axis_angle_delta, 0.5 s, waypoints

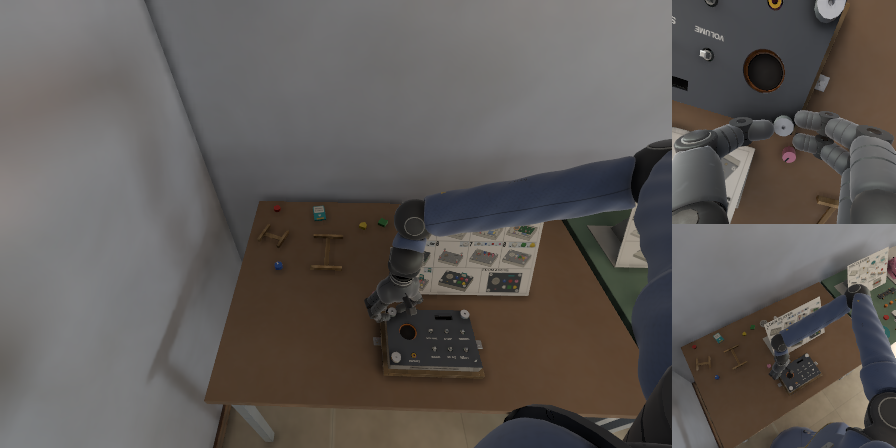R 530 -281 60, 0 0 -100, -1 100 0, 23, tips 0 -23 158, 15 22 161, -15 22 160. Base. Camera 134 -26 923, 66 -15 -74, -23 -97 0

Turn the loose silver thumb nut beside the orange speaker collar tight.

position: -0.1 0.0 0.0; rotation: 0.00 0.00 1.00 55.3; gripper: 2.3; thumb: 0.0 0.0 0.0; index: 0.0 0.0 0.0; middle: 0.0 0.0 0.0
base: 0.0 0.0 0.0
